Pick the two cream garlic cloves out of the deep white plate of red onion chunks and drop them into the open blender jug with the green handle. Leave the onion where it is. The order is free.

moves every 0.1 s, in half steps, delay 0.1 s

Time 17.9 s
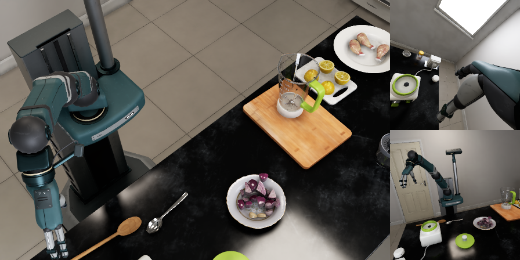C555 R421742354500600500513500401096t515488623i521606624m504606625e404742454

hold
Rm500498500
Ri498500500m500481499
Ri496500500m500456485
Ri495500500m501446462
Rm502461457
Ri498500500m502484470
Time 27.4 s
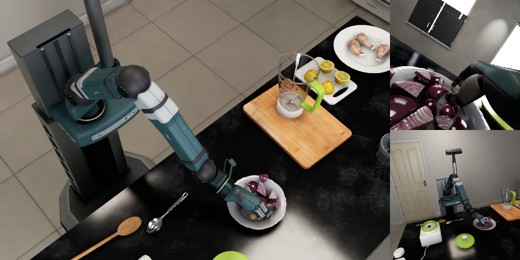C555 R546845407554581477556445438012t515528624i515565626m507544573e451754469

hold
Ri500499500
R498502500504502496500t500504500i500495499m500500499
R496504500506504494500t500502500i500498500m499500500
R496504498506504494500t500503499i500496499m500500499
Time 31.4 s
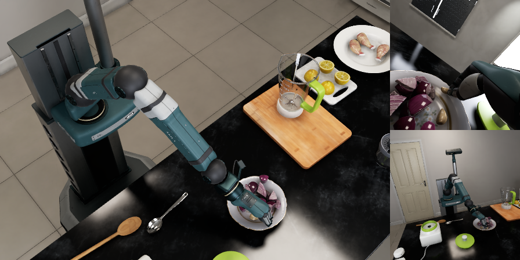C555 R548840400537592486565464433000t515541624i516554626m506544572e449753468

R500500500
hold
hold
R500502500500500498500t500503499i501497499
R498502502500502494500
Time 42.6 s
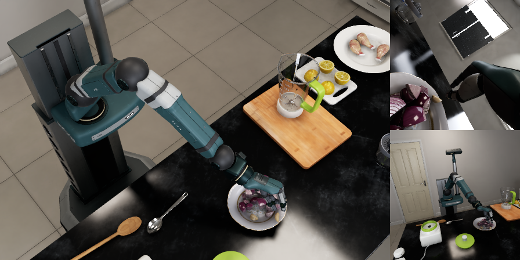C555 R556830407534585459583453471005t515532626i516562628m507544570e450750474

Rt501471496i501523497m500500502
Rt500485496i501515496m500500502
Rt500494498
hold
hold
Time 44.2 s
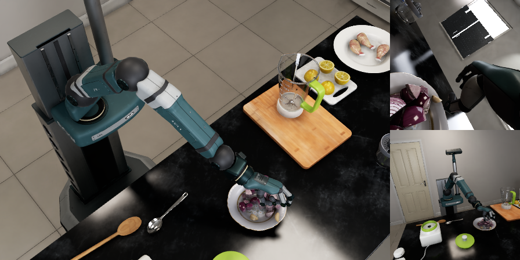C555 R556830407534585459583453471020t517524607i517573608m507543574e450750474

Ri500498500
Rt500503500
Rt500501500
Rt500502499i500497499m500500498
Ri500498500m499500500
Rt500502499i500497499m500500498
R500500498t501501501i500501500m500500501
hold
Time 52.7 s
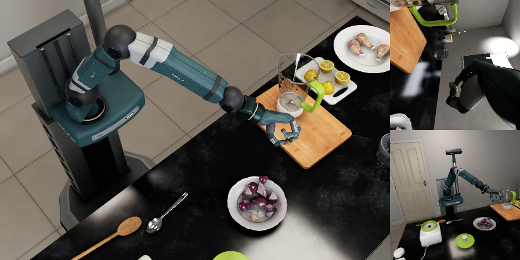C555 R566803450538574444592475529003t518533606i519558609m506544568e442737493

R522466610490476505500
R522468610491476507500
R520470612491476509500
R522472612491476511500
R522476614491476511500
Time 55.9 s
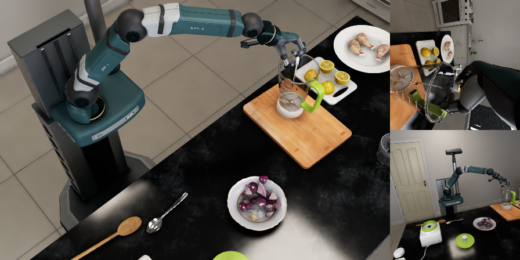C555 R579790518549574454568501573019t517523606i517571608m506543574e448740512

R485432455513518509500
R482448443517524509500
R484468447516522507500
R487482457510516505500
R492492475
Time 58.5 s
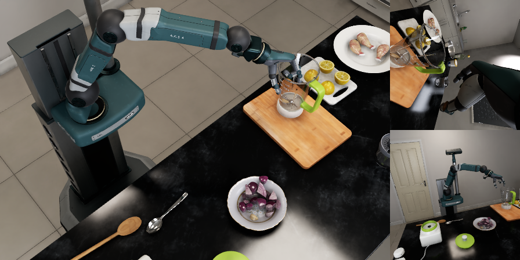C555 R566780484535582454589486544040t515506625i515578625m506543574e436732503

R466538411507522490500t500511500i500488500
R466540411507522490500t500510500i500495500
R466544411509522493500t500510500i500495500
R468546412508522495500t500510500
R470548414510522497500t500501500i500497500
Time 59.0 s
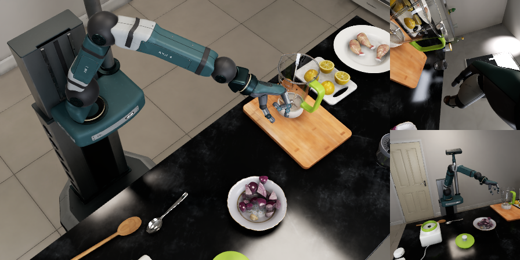C555 R558789464534582453594476526018t515521624i515566626m506543574e431730499

R470548416510522497500t500504499i500493498m500500498
R468552416510522499500t500501500i500499500m499500500
R470554416512522501500t500505499i500497499m500500499
R470556418514522505500t500503500i500503500m500500501
R472556420514522507500i500499500
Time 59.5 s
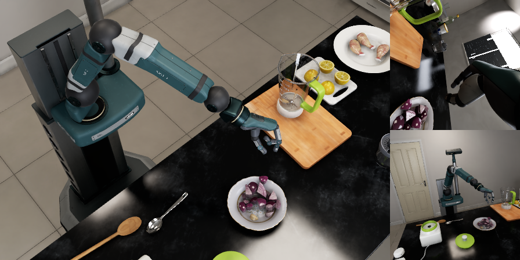C555 R550804440525587456596473502009t515528624i516560625m506543573e433732493

R473558422515520509500i500503501
R473562424515520511500t500502500i500498500
R475566428515520513500t500501500i500502500
R477568432517518515500
R480566440515516515500
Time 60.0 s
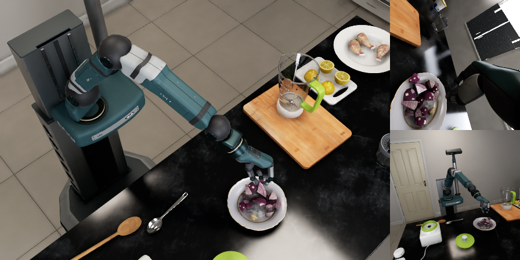C555 R543821422509594466597484481007t516530624i516562625m506543574e439738483

R483564451513512513500
R487558461511510513500
R492552471511508511500
R495544482509506509500
R497536490505502508500
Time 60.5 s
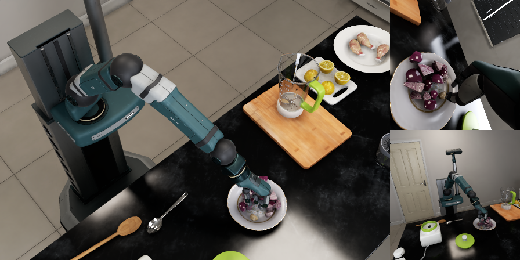C555 R539836412494597477595499470008t516530624i516563625m506543574e447747474

R498526494504500506500
R498518498502500504500
R500508500502500502500
hold
R500500500
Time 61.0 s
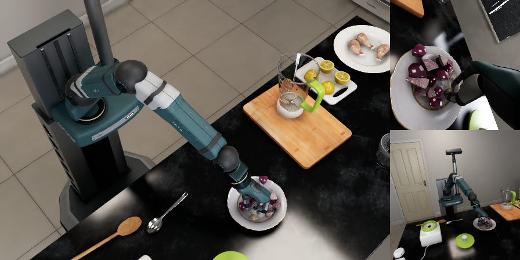C555 R539841411490598480595504470008t516530624i516563625m506543574e449751472

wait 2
R502506500
R502514498498500498500
R502522498
R500522498
R502518500
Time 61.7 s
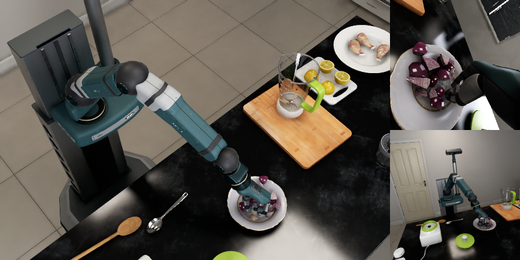C555 R539844410491597480595503470008t516530624i516563625m506543574e450752471

R502514498
R504508496498502494500t500504499i500497499m500500499
R505502492495506486500t499499500i499501500m500500501
R507498492491502483500t500503500i500498500m500500499
R508498495487496487500t500504499i500496499m500500497
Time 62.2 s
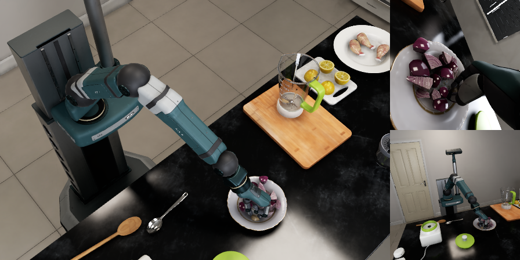C555 R540847409495597478595498468006t516532624i516562625m506543574e451753471

R510498495483492491500i501495499
R508496495480488493500t500499500i500501500m500500501
R508496497480488493500t500502500i500499500m500500501
R510496497478488494500t500500501i500501500m500500498
R510496497478486494500t500501500i500499500
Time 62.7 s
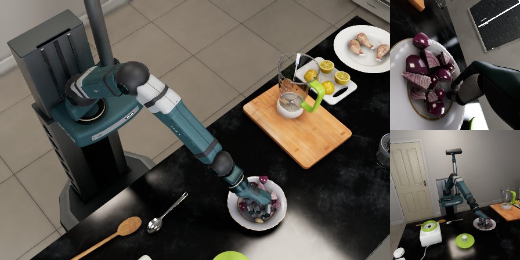C555 R543846407506593464596485476003t516534623i516560624m506543573e450752471

R508494497476486494500t500499500i500501500m500500502
R508494497476486496500t500501500i500499500m500500501
R508496495476488498500m500500499
R508494495480490497500t499497501i499503501m500500502
R508494495486496495500m500500502
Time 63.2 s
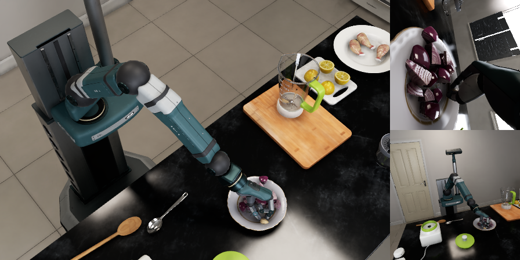C555 R546845406514585448597478491001t516535624i516559624m506543572e451752472

R508492495497502490500
R509494493503506486500t500499500m500500501
R509494491509508491500
R511494491512506499500
R513494491516506505500
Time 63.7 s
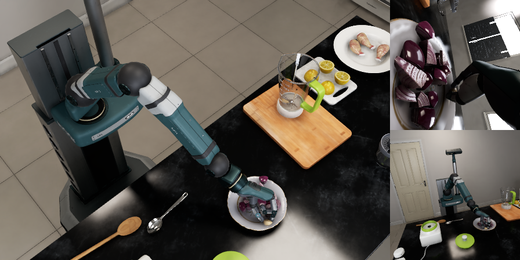C555 R548843404521581444595470492006t515532624i515562625m507543574e451753471

R513492491518506507500
R513492489517508509500
R511492491517506509500
R506496494512504505500
hold
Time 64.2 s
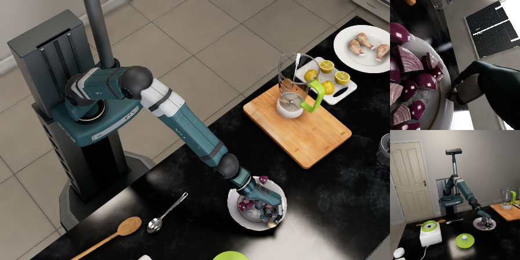C555 R551841402513588455596477483006t515532624i515562625m507543574e453756470

R500500500500500500500
hold
hold
R500496502
R500492504
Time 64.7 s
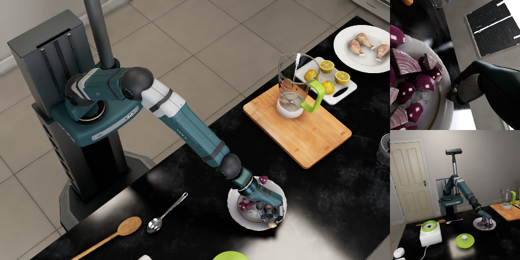C555 R552841402511590458596479481006t515532624i515562625m507543574e453756470

R500486504502502498500
R500482504506504498500
R500482502512510495500
R500482500517516491500
R498484496521520489500
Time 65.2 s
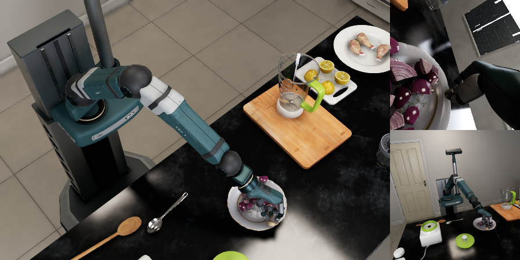C555 R552838403511592461595479477006t515532624i515562625m507543574e452755470

R498484494523522490500
R498486494525522490500
R500486494523522490500
R499486490521522489500
R499488488521522489500
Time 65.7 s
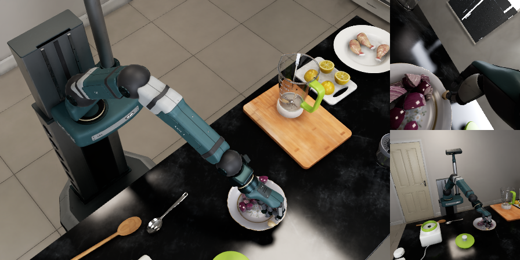C555 R552834402514597478586477455006t515532624i515562625m507543574e451754470

R499492488517518491500
R499496490510512495500
hold
hold
R500500500500500500500
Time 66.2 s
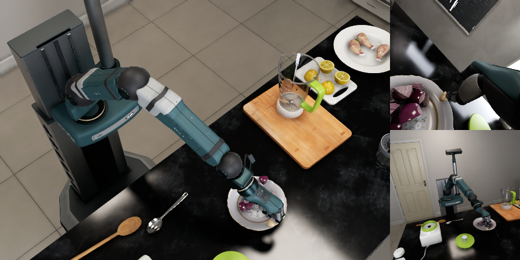C555 R552832400518598488578478441006t515532624i515562625m507543574e451755468

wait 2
Rt500495501i500506501m499500504
Rt500482503i500514503m499504521
Rt500472502i501531501m497525542
Rt500464498i503529500m497548543
Rt500473496i505521498m499555526
Ri505513497m501532508
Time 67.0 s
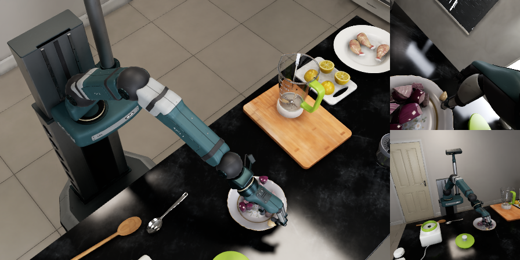C555 R552832400518598488578478441060t515504627i516591627m503567617e451755468

Ri503509498m501515500
Rm500508499
Rm500507500
Rt500504501i500493501m500492500
Rt500515501i500484501m500487500
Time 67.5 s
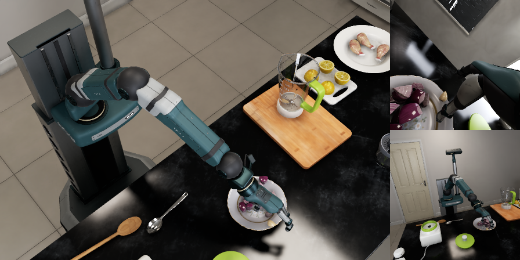C555 R552832400518598488578478441096t515488623i521605624m504605625e451755468

Rt500515501m500488500
R502500500t500511500i500489500m500488500
R502500500502502498500t500510500i500489500m500488500
R502500502t500512500i500488500m500488500
R502500502500502496500t500511500i500489500m500488500
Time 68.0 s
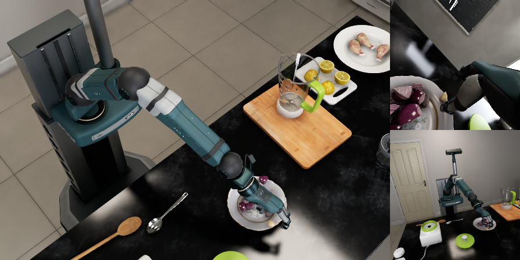C555 R552832400519598489578478441064t515506625i521585626m504585625e451755468

R504500502500502496500t500510500i500488500m500488500
R504500502502504496500t500510500i500495500m500495500
R504502502502504494500t500508500i500495500m500495500
R504502502502504494500t500501499i500496499
R504502502502504494500t500503500i500498500
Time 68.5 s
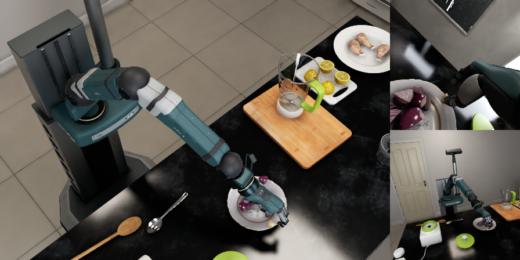C555 R553833401522597490575476438034t515522625i521571626m504571625e451755469

R504504502504504494500t500504500i500498500
R502504502504504494500t500502500i500501500
R502504502502506494500
R502504500503504492500i500501500
R502504500503504492500
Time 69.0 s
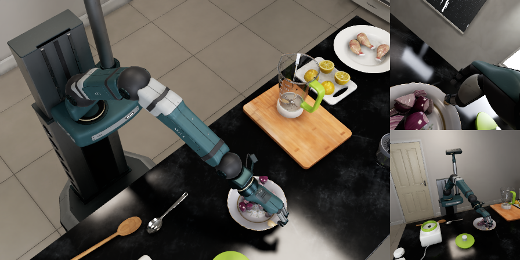C555 R554833401527596492571475435028t515525624i521569625m504569625e451755469

R500506500502504494500
R500506502504504494500
R500506502504504496500
R502504500502502496500
R500504500500502496500
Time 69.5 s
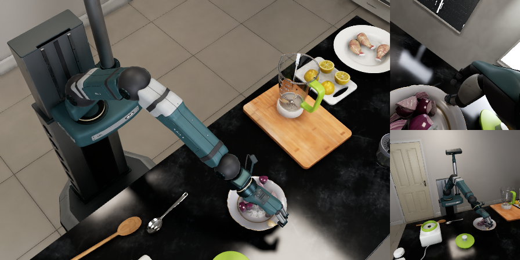C555 R554835402531595493567473431029t515525624i521569625m504569625e452755469

R500506500
hold
hold
R500502500
hold
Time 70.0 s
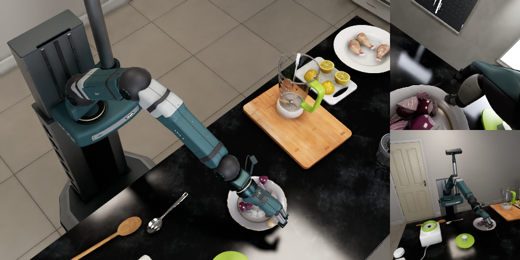C555 R555836402533594493566472431029t515525624i521569625m504569625e452755469

hold
hold
R498508498
R500518498
R500524498
R500522500
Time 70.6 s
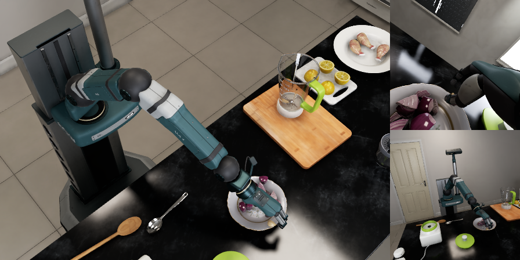C555 R555838402533594493566472431029t515525624i521569625m504569625e452756468

R500516500
R500512500502500500500
R498506496506504502500
R495502492512506505500
R493498487514508505500
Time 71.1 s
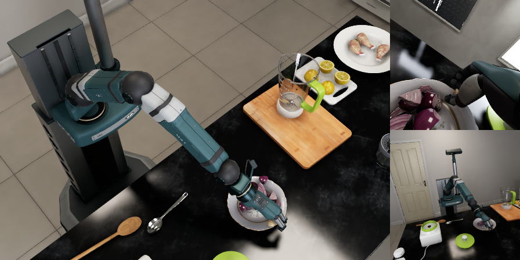C555 R555842401532595494566473429029t515525624i521569625m504569625e453758467

R493498487514508505500
R493496487514510505500
R493498487514510507500
R493498487514508507500
R493498489514508507500
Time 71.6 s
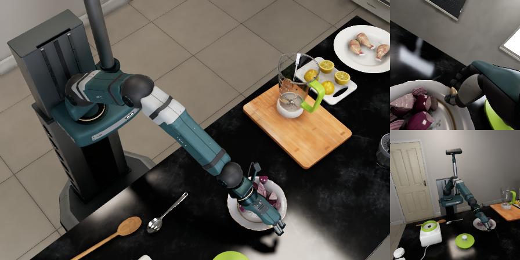C555 R553841399527596504561486422029t515525624i521569625m504569625e454760465

R495496492508504507500
R494498496500496504500t500501500
R496500502490490503500t500504500i500498500m500499500
R498500504486484503500t500501500i501500500m500500501
R498500506482482505500t500504499i500497499m500498499
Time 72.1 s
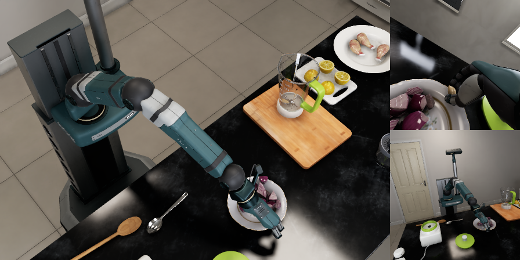C555 R551841397522597507561491421027t515526624i521568625m504569625e454761464

R498500506482482503500m500498499
R497500508482484503500
R497500508482484501500t500500501i500499501m500498501
R496500506480484501500t500501500i500501500m500500501
R496500506480484501500t500502500i500499500
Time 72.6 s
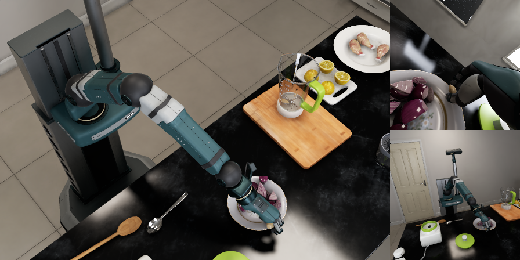C555 R551841398520598494573481434022t515529624i521566625m504566625e453758466

R495502508480484503500t500503500i500498500m500499500
R495502508482486503500t500500501m500497500
R498500504488492501500t500501500i500501500m500498499
Rt500503499i500499500m500497499
hold
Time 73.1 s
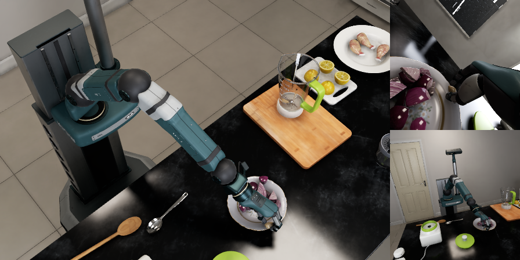C555 R549841399520596480580472447019t515531624i521565625m504564625e452756468

hold
hold
hold
hold
hold
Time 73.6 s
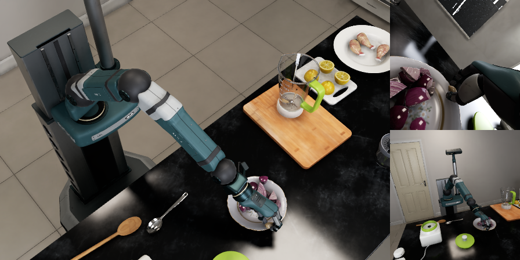C555 R549841399520596480580472447017t515532624i521564625m504564625e452756468

R500496500
R500492502
R500488502
R500486502
R500480502
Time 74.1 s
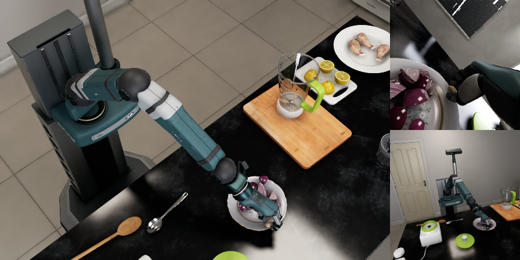C555 R549840400520596480580472447017t515532624i521564625m504564625e451755468

R498472504
R498468504500500500500
R498470504
R500480502
hold
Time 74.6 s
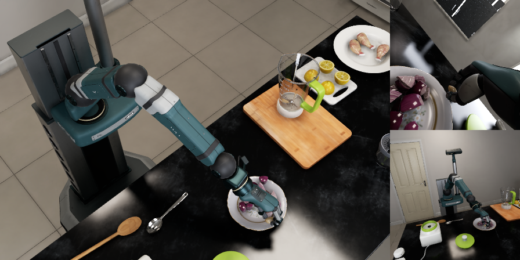C555 R549834400520596480580472447017t515532624i521564625m504564625e449752470

hold
hold
R500488502496498498500
R499472508492496493500
R502452524487494489500
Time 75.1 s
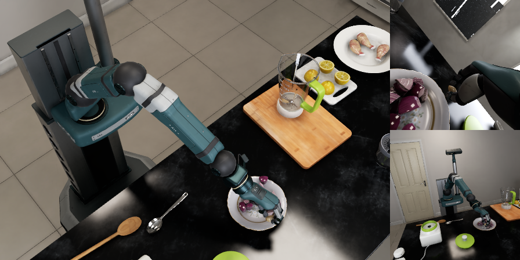C555 R549831401522595479580470449017t515532624i521564625m504564625e449751470

R507438541483490487500
R512432563479484486500
R516432579475480486500
R522436592475478490500
R523442596476476494500
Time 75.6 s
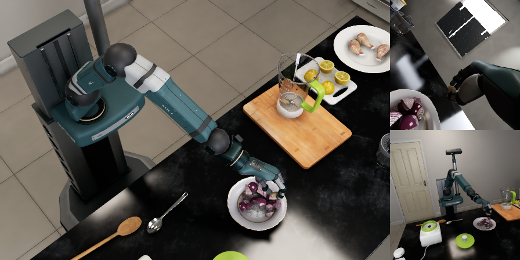C555 R552814415536587466581453466017t515532624i521564625m504564625e442742479

R525448600476476498500
R527450602478474502500m500498499
R529454604480474505500
R529458606479474507500
R528462608479472509500
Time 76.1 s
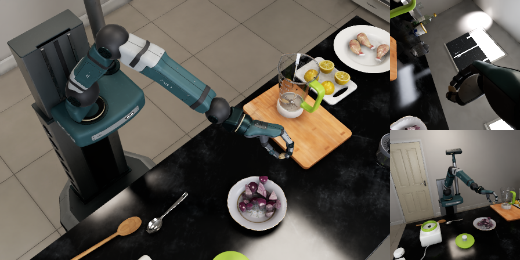C555 R559801440545579458586449496016t515532624i521564625m504564625e437735490

R528462610479472509500
R528464608479472509500
R528466610479472509500
R528470610481472511500
R530472612481472513500
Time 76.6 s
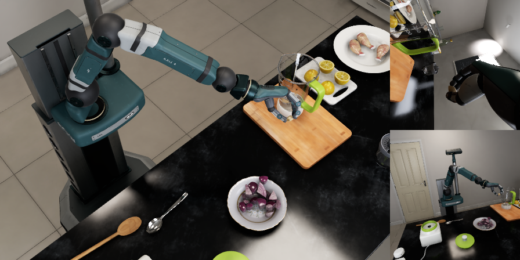C555 R566791468549574454587458526016t515532624i521564625m504564625e435732499

R530476612483472513500
R528478612483472513500t499501500
R528482612485472513500
R528486612485474513500t499502500
R528494610487474513500
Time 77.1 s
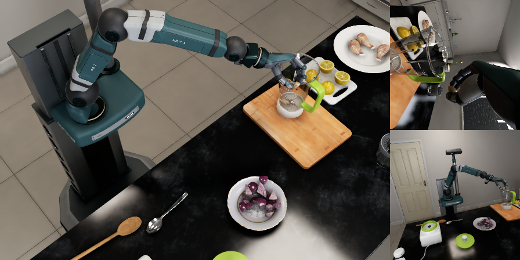C555 R574785496552573455581475553017t515532624i521564625m504563625e437733505

R527504602489478511500m500498500
R520514582493482510500i500499500
R516522561496488506500
R509526537498492504500t500503499m500497499
R503522520
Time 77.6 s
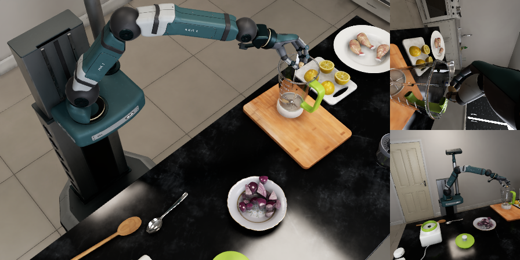C555 R579788517553574458573486567016t515532624i521563625m504563625e445737511

R499512508
R500504502502500500500
hold
hold
R498498500500500500500t500502500
Rt500501500m500499500
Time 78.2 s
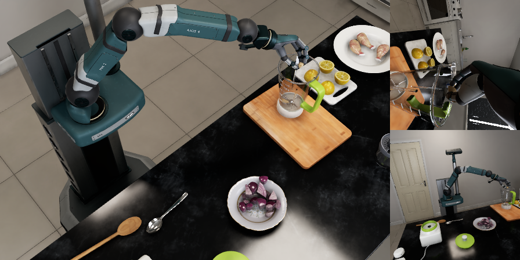C555 R579791519552574458573487567016t515532624i521563625m504563625e446738512

Rt500499500i500501500m500501500
Rt500497500i500504500m500504500
Rt500495500i500506500m500505500
Rt500489500i500510500m500510500
hold
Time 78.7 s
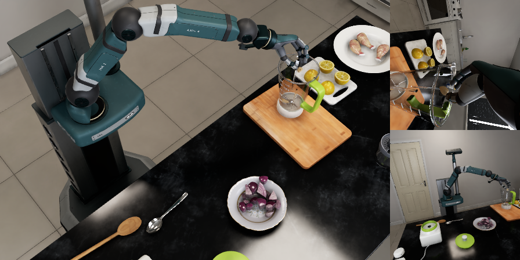C555 R579791519552574458573487567022t515529624i521566625m504567625e446738512

Rm500505500
Rt500497500
hold
hold
hold
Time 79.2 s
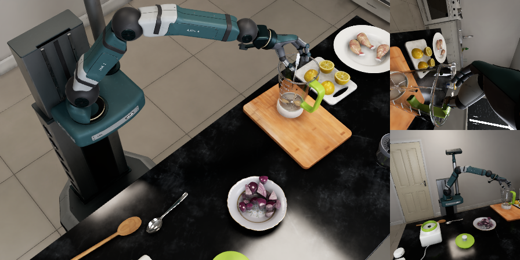C555 R579791519552574458573487567040t515520624i521574625m504574625e446738512

R494488500
R486474499
R468456498
R450446496
R432442497
R420448496
